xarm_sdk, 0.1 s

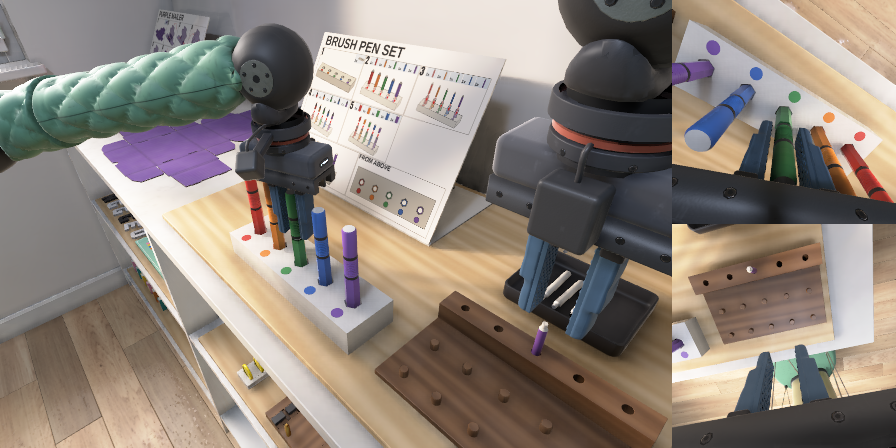R 532 -82 212, 0 0 -100, -18 -98 0, 24. L 594 249 117, 0 0 -100, -13 99 0, 26. Camera 277 -103 435, 62 55 -56, 63 -78 -6
right.set_servo_cartesian([532.0, -82.1, 211.5, -180.0, 0.1, -10.6])
right.set_gripper_position(189)
left.set_servo_cartesian([594.0, 249.4, 117.0, -180.0, 0.0, -172.3])
left.set_gripper_position(199)

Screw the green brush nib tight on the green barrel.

right.set_servo_cartesian([532.1, -82.1, 211.4, -180.0, 0.1, -10.6])
left.set_servo_cartesian([594.2, 250.0, 117.4, -180.0, -0.1, -144.8])
